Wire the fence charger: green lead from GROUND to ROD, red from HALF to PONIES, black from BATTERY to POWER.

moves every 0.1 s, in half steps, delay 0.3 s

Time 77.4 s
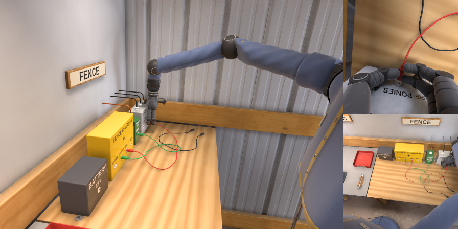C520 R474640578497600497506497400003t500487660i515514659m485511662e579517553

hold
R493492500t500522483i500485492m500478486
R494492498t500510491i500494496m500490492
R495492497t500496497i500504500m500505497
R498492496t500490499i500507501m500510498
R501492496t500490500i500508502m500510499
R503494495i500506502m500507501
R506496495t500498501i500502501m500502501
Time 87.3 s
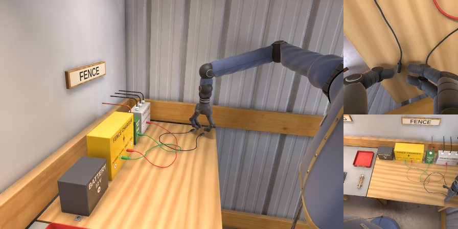C520 R554644568503600507423498564026t500475659i515524660m485524660e652521576

hold
hold
hold
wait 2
R499496497
hold
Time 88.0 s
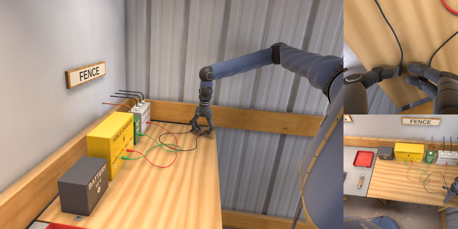C520 R554645568503600507423498564026t500475659i515524660m485524660e652522576

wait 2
R499506494500506500500
R500514493500512500500
R500520493502512501500
R501520496502508501500
R501516496
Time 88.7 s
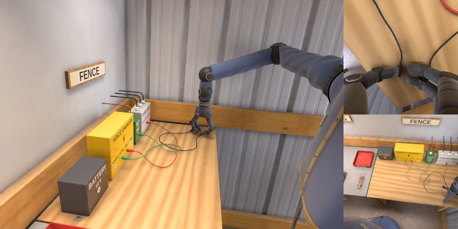C520 R554647567503600507426498567026t500475659i515524660m485524660e651523576

R501510496500502500500
R502504497
Ri500500501
R501502498t500503501i500497501m500496500
Ri500496501m500495500
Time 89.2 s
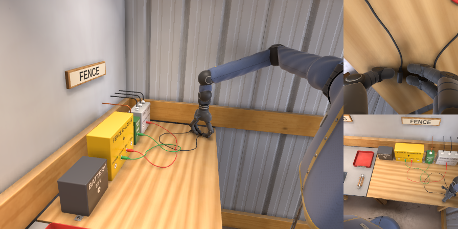C520 R554651566503600507428497570025t500475658i515523659m485524660e650525576

Rt500504501i500496501m500495500
Ri500496501m500495500
Rt500503501i500496501m500495500
Ri500496501m500495500
Rt500503500i500496501m500495500
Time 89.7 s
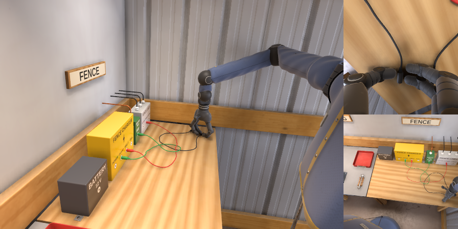C520 R553651566503600507428497570017t500479658i515519659m485518660e650525576

Rt500504500i500496501m500495500
Rt500499500i500496500m500500499
Ri500496500
Ri500496500
Ri500496501
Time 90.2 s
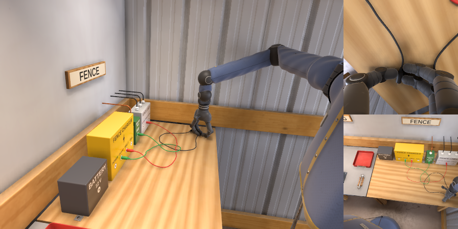C520 R553651567503600507428497570008t500482658i515513659m485513661e650525576

Ri500496501
Ri500496501
Ri500496501
Rt500505499i500498499m500497499
Rt500515493i500491495m500489495
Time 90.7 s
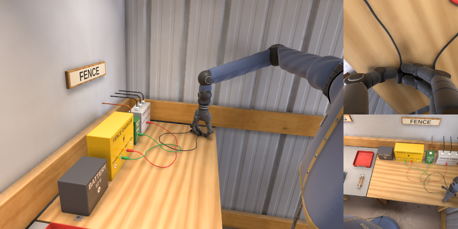C520 R553651567503600507428497570008t500480658i515509659m485514660e650525576

Rt500523487i500484490m500482490
Rt500524485i500481489m500481489
Rm500481489
Rm500480489
Ri500480488
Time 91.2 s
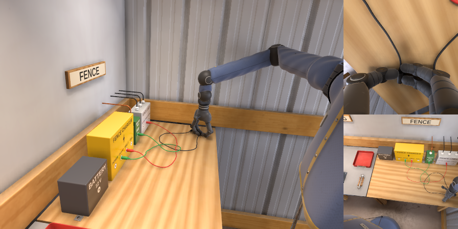C520 R553651567503600507428497570003t500485657i515509659m485513659e650525576

Rm500480488
R504500498
R504486498
R504466498
R501438496500494500500e513480499
R499418487500490500500e516474499
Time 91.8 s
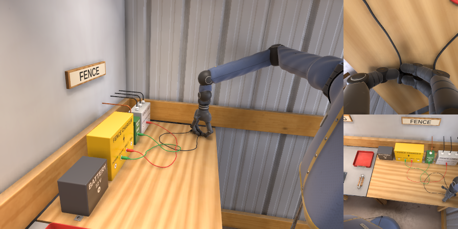C520 R554651567503600507428497570003t500485657i515509659m485513660e651525576

R495408465500484500500e505466496
R493416439500480500500
R486442413500476500500
R486472393499474497500e456464494
R485492388499472497500e441460491
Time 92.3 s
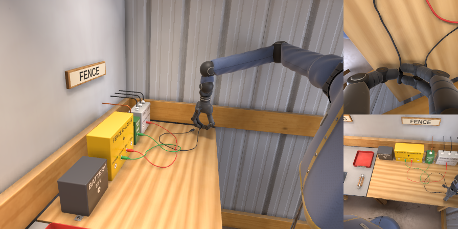C520 R553633562502600507423497563003t500485657i515508660m485513660e654518576

R484494385500470500500e444468491
R487498384498470499500e442484492
R486498386498468499500e440486493
R485500388498466499500e432488490
R485500388497466501500e431492487
